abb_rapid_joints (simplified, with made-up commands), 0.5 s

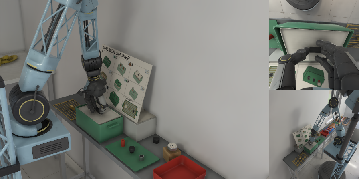R joints 7 21 39 141 -51 18 -20, 456 209 129, 16 8 -98, -13 99 6, 34, tips 0 -27 176, 30 13 176, 0 31 180, -30 13 176. Torso joints 561. Camera -201 -1145 929, 49 76 -42, 85 -53 3
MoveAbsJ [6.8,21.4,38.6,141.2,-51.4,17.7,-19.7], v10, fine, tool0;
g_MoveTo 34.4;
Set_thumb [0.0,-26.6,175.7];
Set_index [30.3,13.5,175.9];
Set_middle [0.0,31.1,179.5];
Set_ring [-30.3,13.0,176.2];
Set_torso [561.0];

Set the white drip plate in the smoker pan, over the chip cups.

MoveAbsJ [0.7,26.0,31.3,140.3,-57.3,15.2,-14.7], v80, fine, tool0;
g_MoveTo 19.4;
Set_thumb [0.0,-16.2,172.6];
Set_index [30.3,14.2,176.0];
Set_middle [0.0,12.5,173.7];
Set_ring [-30.3,13.8,176.2];
